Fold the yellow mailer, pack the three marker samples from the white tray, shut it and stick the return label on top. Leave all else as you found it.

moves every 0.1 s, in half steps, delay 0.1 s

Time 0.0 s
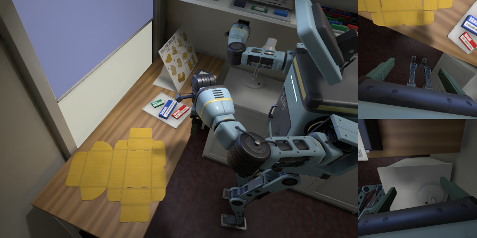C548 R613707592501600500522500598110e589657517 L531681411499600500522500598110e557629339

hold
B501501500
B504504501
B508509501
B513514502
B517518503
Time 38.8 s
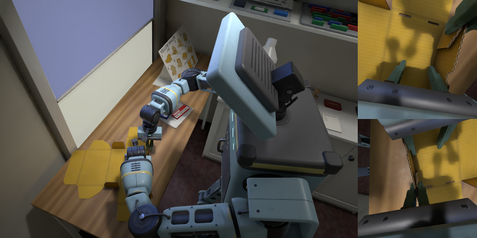C548 R481737413499599483400499498007e531676480 L471744390499596528600500503056e490672302

R495496503
R484488509498498498538
R475480511
R473470513
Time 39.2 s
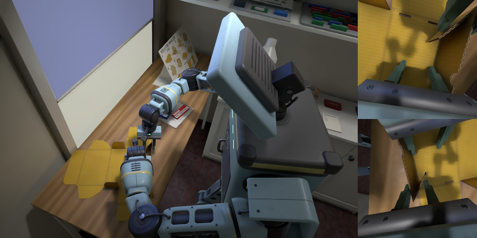C548 R480735414500599483400500497040e530675480 L471744390499596528600501503056e490672302

R482450511
R488438508
R495460505
R498488502
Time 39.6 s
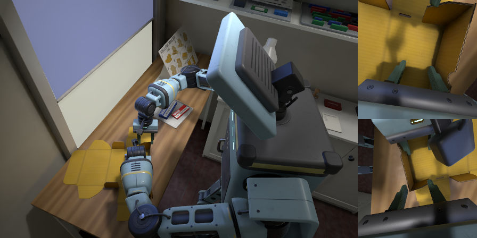C548 R476725416500598483400500497050e528671481 L471744390499596528600501503056e490672302

hold
hold
hold
hold
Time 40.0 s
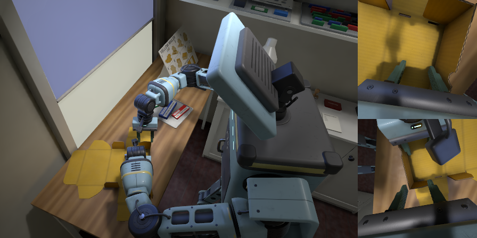C548 R476723416501598483400500497050e528670481 L471744390499596528600500503056e490672302

R498502502
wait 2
R498502502 L502476500
L502428498498500498494
L505394493500500500500e484440476
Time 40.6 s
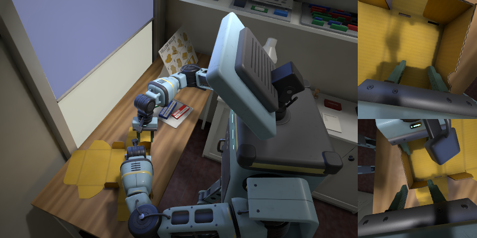C548 R476724416501598483400500497050e528670481 L472743390499596527600500503056e489672302

R499500494500500500506 L521402478e488440467
R486506456494500499500 L544436454496500499500
R472510417490500500500 L561472431492500498500
R466524404488500500500 L569494418490500498500
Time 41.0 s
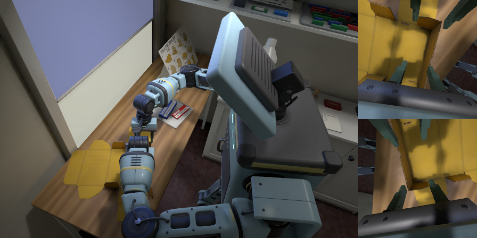C548 R474723412500598481400500497056e526671478 L476722385499596526600501503050e487660294

R468540414488500500500 L574502415490502498500
R482572447e486532456 L576510417490502498500
R496592481496502499500 L571520422492500498500
R507582497 L548554442494500499500e518520459
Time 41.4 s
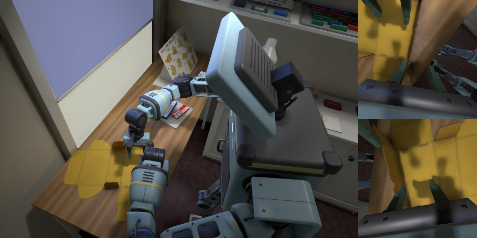C548 R468732395501596474400500497056e520676465 L492722367499598520600501503050e489659280

R512556500 L525582466
R508542502 L511562486
R506538501 L500524492
R504528501 L478502486
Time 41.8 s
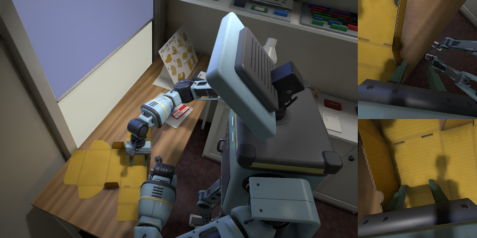C548 R470745395501596473400500498056e522682464 L499734359499598518600500503050e493665274

R504528501500500500500 L458502477
L442502486
L436500502
L443500521
